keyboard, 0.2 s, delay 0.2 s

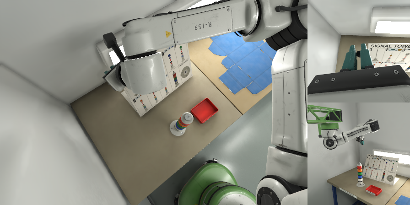R -126 441 259, -53 73 44, 64 0 77, 15. Base. Camera 860, 2 94 33, 100 -2 0

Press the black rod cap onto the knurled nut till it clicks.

> d44 f9 s9 q8 x15
